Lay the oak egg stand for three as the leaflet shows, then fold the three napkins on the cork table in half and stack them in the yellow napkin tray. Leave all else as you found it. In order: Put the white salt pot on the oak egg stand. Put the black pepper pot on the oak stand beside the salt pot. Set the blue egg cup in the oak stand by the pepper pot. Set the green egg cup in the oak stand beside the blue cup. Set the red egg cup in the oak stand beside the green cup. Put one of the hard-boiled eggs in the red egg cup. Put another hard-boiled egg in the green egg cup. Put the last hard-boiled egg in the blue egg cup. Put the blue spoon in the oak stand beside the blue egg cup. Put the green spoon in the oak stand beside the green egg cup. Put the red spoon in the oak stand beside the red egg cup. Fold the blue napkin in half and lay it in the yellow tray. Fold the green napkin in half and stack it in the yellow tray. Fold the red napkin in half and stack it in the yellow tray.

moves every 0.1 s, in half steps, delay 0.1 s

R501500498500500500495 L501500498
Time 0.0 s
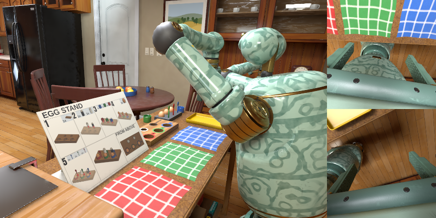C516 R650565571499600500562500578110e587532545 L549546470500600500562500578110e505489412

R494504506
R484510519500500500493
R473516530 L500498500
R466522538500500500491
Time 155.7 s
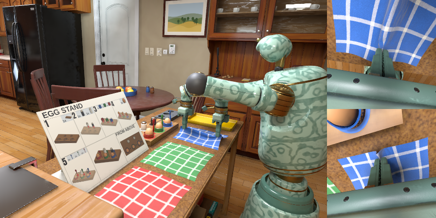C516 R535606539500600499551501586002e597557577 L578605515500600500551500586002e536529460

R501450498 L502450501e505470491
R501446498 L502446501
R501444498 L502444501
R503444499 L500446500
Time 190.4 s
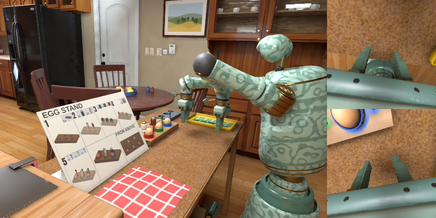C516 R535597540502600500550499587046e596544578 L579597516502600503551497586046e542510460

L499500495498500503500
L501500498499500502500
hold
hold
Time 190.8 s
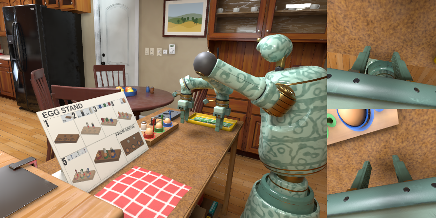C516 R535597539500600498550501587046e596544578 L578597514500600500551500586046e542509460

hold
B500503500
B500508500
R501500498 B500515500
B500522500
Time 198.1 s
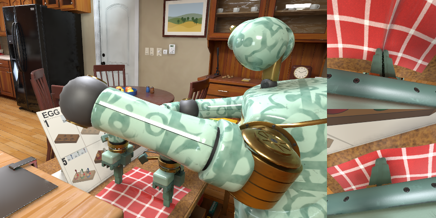C516 R466614414500600498550502586000e527554453 L510613389501600501551499586002e468521343

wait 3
R500496500
R501488498500500500522
R501482498
R503482499500500500531
R502488501
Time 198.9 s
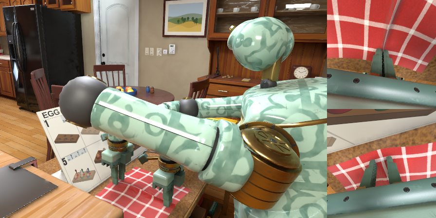C516 R466611413500600498550502586037e527553454 L510613389501600501551499586002e468521343

hold
hold
hold
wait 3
R498500499
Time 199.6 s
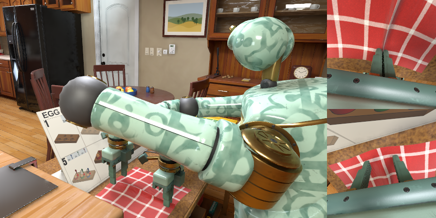C516 R467610414500600498550502587047e527552454 L510613389501600501551499586002e468521343

hold
hold
hold
R501506498
R503512499
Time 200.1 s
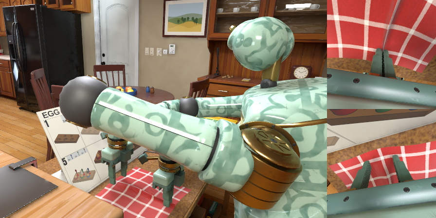C516 R466610413500600498550502587047e527552453 L510613389501600501551499586002e468521343

R504514498
R504512498
R504510498
R503508499
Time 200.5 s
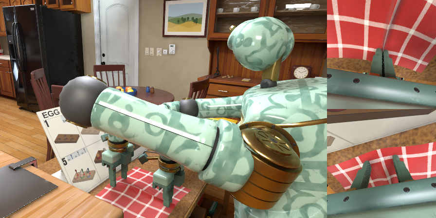C516 R467613413500600498550501587047e527554453 L510613389501600501551499586002e468521343

hold
hold
R502504501498500499493
hold
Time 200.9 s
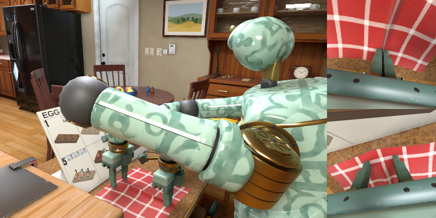C516 R467614413500600498550502587040e528554453 L510613389501600501551499586002e468521343

R500504500500500500497
hold
hold
R501504498500500500493
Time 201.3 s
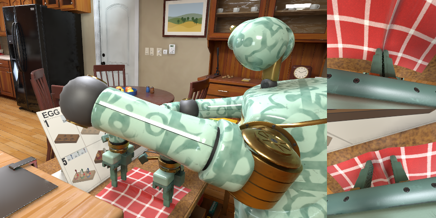C516 R467614413500600498550501587037e528554453 L510613390501600501551499586002e468521343

hold
R501504498500500500493
hold
R500504500498500499497
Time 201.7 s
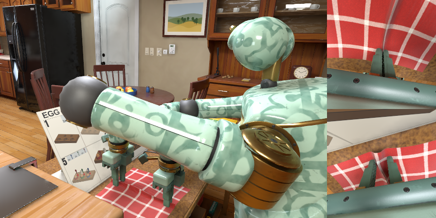C516 R467614413500600498550501587024e528554453 L510613389501600501551499586002e468521343

hold
hold
hold
R500504500500502500493
hold
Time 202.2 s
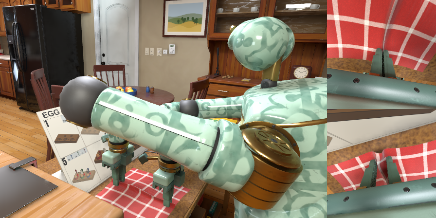C516 R467614413500600498550502587015e528554453 L510613389501600501551499586002e468521343

R501504498500500500500
hold
R500504500500500500494
hold
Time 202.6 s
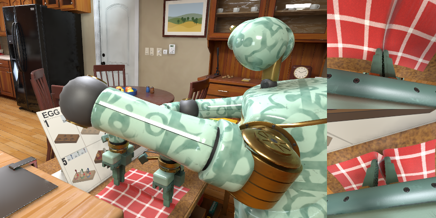C516 R467614413500600498550501586009e527554453 L510613389501600501551499586002e468521343

hold
hold
R500506500500500500497
hold
R500508500500500500497
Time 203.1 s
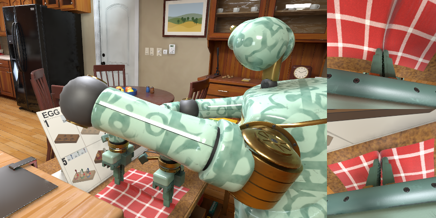C516 R467613413500600498550501587006e527554453 L510613389501600501551499586002e468521343

hold
R500510500
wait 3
R500500500 L500494500
R500490500 L500486500
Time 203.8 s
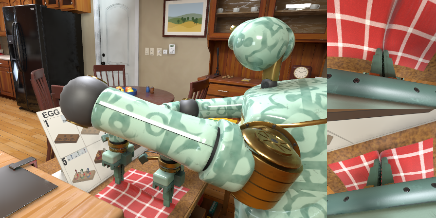C516 R467613413500600498550501587004e527554453 L511613389501600501551499586002e468521343

R498480499 L500474500
R499472497 L501468498
R501462498 L501462498
R503458499500500500497 L502460501
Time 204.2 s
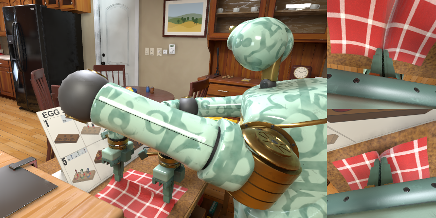C516 R467609413500600498550501587002e527552454 L510609389501600501551499586002e469517341

R502454501 L502454501
R501450498 L502450501
R501446498 L502446501
R502444497 L502444501
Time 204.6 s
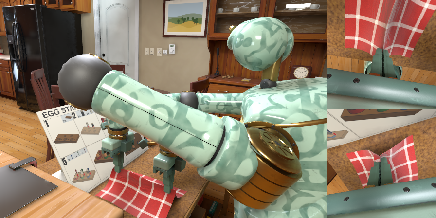C516 R467600413500600498550501587002e527546455 L510599390501600501551499586002e471510338

R501444498 L502444501
R501446498 L500448500
R501452498 L500454500
R501456498500502500500 L502458501
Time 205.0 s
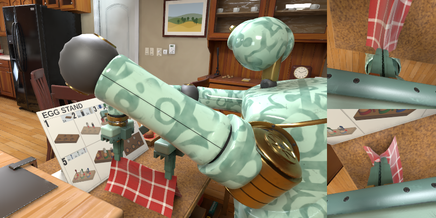C516 R467589413500600498550501587002e527539454 L510588390500600501551499586002e474503334

R501462498 L502462501
R503466499 L502466501
R500472500 L500472500
R500478500 L500478500
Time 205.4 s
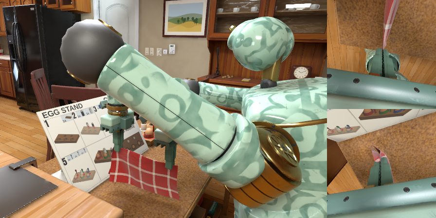C516 R467580412500600498550501586002e527534453 L511580390501600500551499586002e477498331

R501486498 L501488498
hold
L502498501
hold
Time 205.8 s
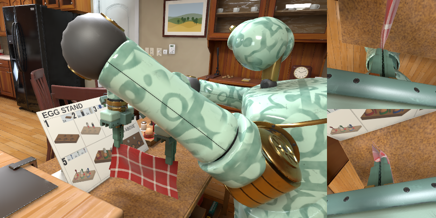C516 R467577412500600498551501586002e527532453 L510577390501600500551500586002e478497330

hold
hold
L501500498
hold
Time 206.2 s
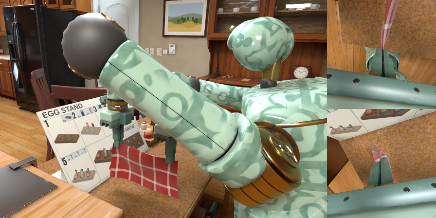C516 R467577412500600498551501586002e527532453 L510577390500600500551500586002e478497330

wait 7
B500499500
B500494500
B500486500
B500478500
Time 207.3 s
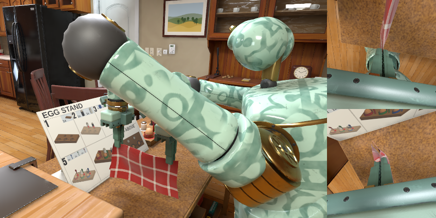C516 R468578413501600498550501586002e527532454 L511577391501600500551499586002e478497331

B500470500
B499463500
B499456500
B500450500
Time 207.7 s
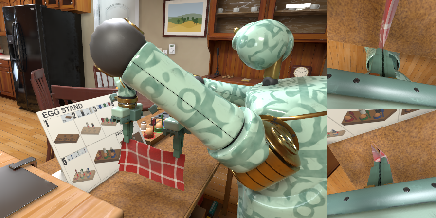C516 R474578425501600498551501586002e533532464 L518577403501600500551499586002e484497341

B500444500
B499439500
B499435501
B500432501
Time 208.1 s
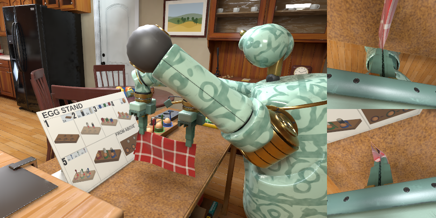C516 R486578446501600498551501586002e544532483 L530577423501600500551499586002e496497360

B500429500
B499427500
B499426500
B499425500
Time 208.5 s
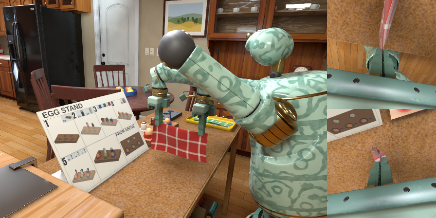C516 R501578471501600498550501586002e559532509 L545577449501600500551500586002e510497385

B499426500
B500428500
B500431500
B499434500
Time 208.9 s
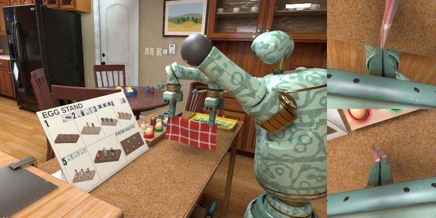C516 R516577498500600498550502586002e574532535 L560577475500600500551500586002e525497412

B499438500
B500443501
B500448501
B500454500
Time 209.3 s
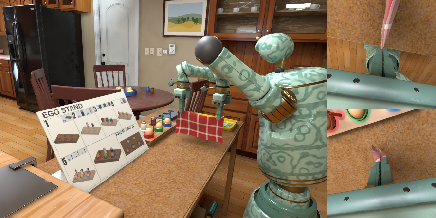C516 R529577519500600498550502586002e587532558 L572577497500600500551500586002e539497434

B499461500
B499468500
B500476500
B500484500
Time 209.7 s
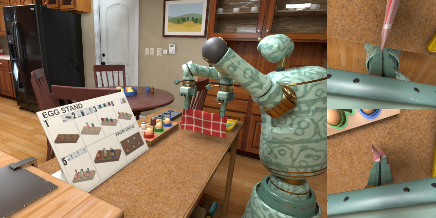C516 R537577533500600498550502586002e596532572 L580577510500600500551500586002e547497449

B500491500
hold
hold
hold
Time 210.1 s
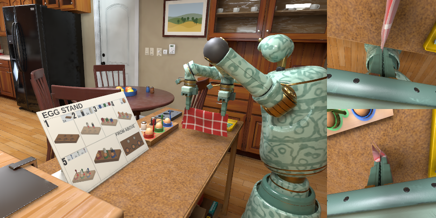C516 R538577536500600498550502586002e598532576 L582577513500600500551500586002e549497453

hold
hold
hold
hold
hold
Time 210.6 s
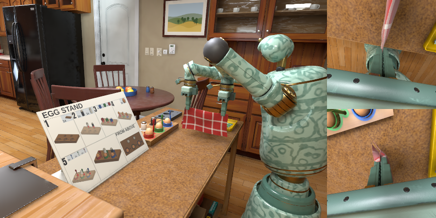C516 R538578535500600498550501586002e598532576 L582577513501600500551500586002e549497453

hold
hold
hold
hold
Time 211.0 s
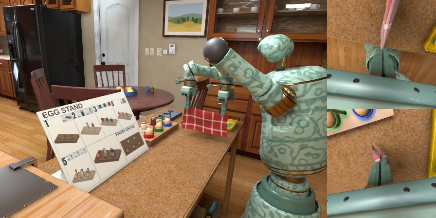C516 R538578535500600498550501586002e598532576 L581577513501600500551500586002e549497453

hold
hold
R506498510503500499500 L506498510503500499500
R510498522504500498500 L510498522
R512496531504500498500 L512498531504500498500
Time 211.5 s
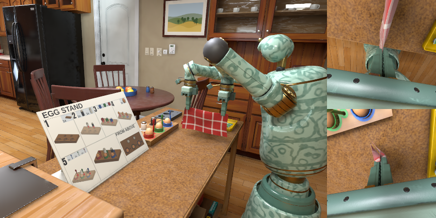C516 R539577537501600499550500586002e598532577 L582577514501600501551499586002e549497453

R512496535505500496500 L512496535507500497500
R514496539507498497500 L516496540508500495500
R517496545508498495500 L517496545508498495500
R521496554508500495500 L519496553509498496500
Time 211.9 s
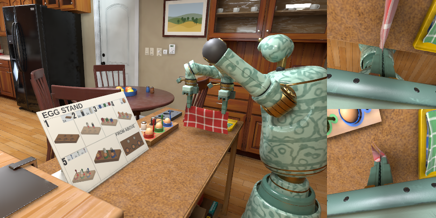C516 R541577544503600503549496587002e599531581 L585577522504600505551494586002e549497459

R523496558509500493500 L521496559509500496500
R523494563510500494500 L523496563510500494500
R524494568511498493500 L526494569513498494500
R526494574513498494500 L527494572513498494500
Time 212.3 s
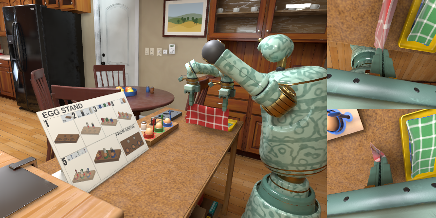C516 R546576557506599509549489586002e603529589 L589576535507599511550487586002e550498468

R528494575513500494500 L528494575513500494500
R528492575511500493500e522494537 L528494575513500494500
R529494573512500491500 L528494575513498494500
R530496571512498491500 L528496575513498494500
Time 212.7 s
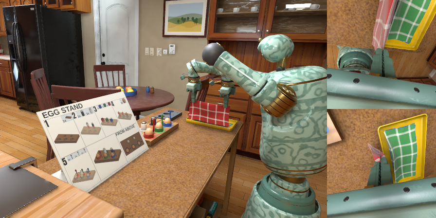C516 R551575572511598517547480586002e608527597 L595575550511598519548478585002e553500478

R529498573513498494500 L530498574515500495500
R531504572513500494500 L531504572515500495500
R532508571514500492500 L532508571516500493500
R532510563515500490500e521508527 L531512565517500491500
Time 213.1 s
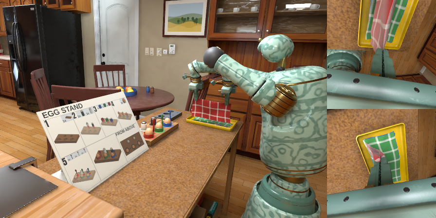C516 R557576588515595526546470584002e613525604 L601575565515595527547469583002e556504489

R531512558514500492500e521506524 L530514560516500493500
R529514552513500494500e519506523 L527514553513498494500
R528512547511500493500e518506520 L526514546513500494500
R523514539510500494500 L523514539512500496500
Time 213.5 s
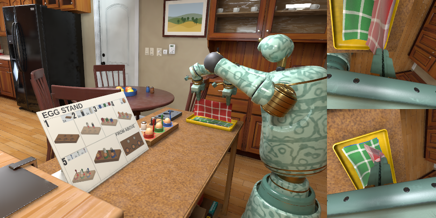C516 R563579600520591535544460580002e618526610 L607578577520591536544459580002e559510497

R519510535510500494500 L521510536510500494500
R518508529508500495500 L518508529508500495500
R516506524507500497500 L515508525507500497500
R512506519 L511506521505500499500
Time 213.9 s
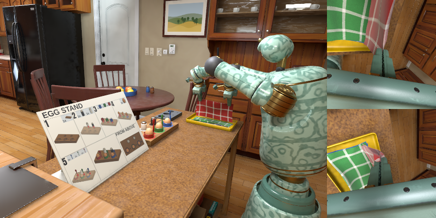C516 R567581607523588540542453578002e620528613 L611581584523588542543452577002e560514502

R508504514504500498500 L508504514505500499500
R505502508
L502500501
hold
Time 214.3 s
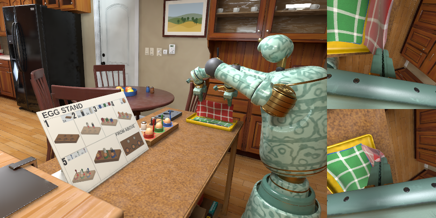C516 R568582609524587542541451577002e622528614 L613582587524586544543450575002e561516503

hold
hold
L501498498
hold
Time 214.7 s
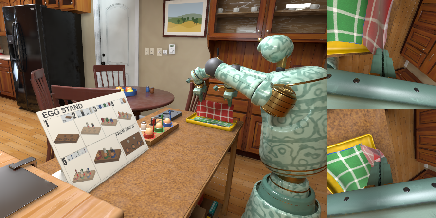C516 R569582609524587542541451577002e622528614 L613582587524586544543450575002e561516503

hold
hold
hold
hold
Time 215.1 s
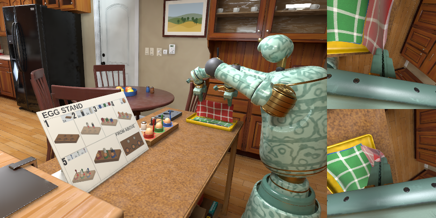C516 R569582609524587542541451577002e622528614 L613582587524586544543450575002e561516503

hold
hold
hold
L501500498
R499504495 L497504493
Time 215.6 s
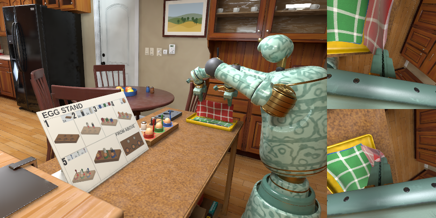C516 R569582609524587542541451577002e622528614 L613582587524586544543450575002e561516503

R496510488 L494510487
R491512480 L491512480
R488510477503500499500 L488512477501500498500
R486512473 L488512474
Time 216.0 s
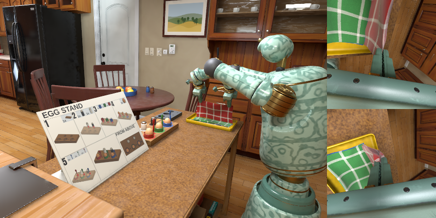C516 R567584607524587542541451577002e620529613 L611583585524586544543450575002e560516502

R485514470503500499500 L485514470503500499500
R485516470503500499500 L485518470503500499500
R485518470503500499500 L487520471504500498500
R484522472505500499500 L486520473504500498500
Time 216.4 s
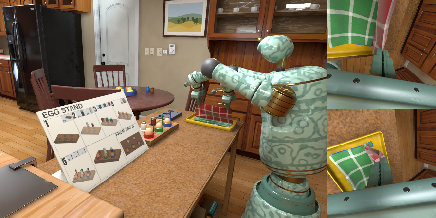C516 R564587602525586544541449576002e615530608 L608587579525586545542448574002e555517497

R486522473 L486522473504500498500
R486522473505498499500 L487524471504500498500
R488524474504498498500 L489524472504500498500
R487524476507500497500 L488526474505500496500
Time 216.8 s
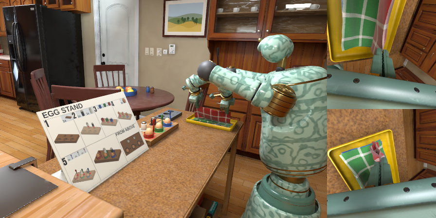C516 R561592596526584547540446574002e610533603 L605591574527584548541445573002e551519492

R488524477507500497500 L488526477507500497500
R488526477507500497500 L488528477507500497500
R490526478507500497500 L490528478507500497500
R489524479507500497500 L491526480507500497500
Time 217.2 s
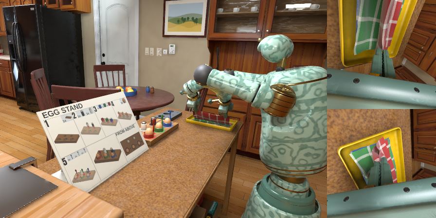C516 R558598591529582550539442572002e606536596 L603597569528581551540441571002e546524487

R490524482507498497500 L491524480507500497500
R492522486505498499500 L493522484507500497500
R496520488504500500500 L496520488
R497516489503500499500 L496518491503500499500
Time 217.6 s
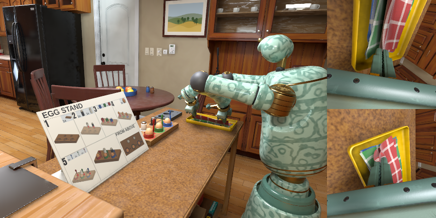C516 R556603587530579554537438570002e602540590 L601602565530578555538437568002e542531482

R496512491503500499500 L498514492503500499500e494514490
R497508493 L499508495
L499502497
R502500501
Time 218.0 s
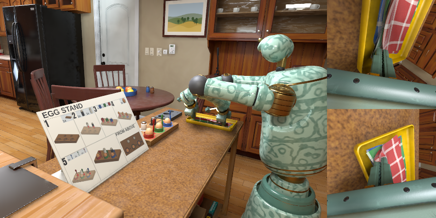C516 R555606586530578555537437568002e601543587 L600605563531577556538436567002e541534480

hold
hold
hold
R502498501501500498500
hold
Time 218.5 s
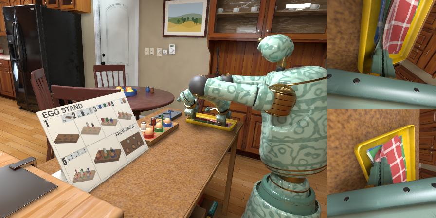C516 R555606586530578555537437568002e601543587 L600605563531577556538436567002e541534480

hold
hold
R501498498503500499500 L499500497504500498500
R500498496505500499500 L499500497505500496500
R499498495507500497500 L499500495507500497500
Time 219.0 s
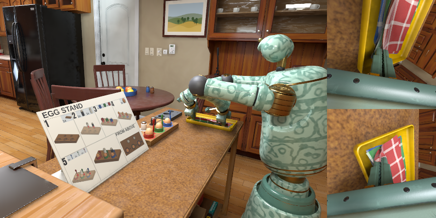C516 R556606586531577556536436567002e600543586 L599605563531576557537435566002e541536479

R497498493508500495500 L499498495508500495500
R499498495509500496500 L499498495509500496500
R497498493509500496500 L499500495509500496500
R499498495508500495500 L499500495509500496500
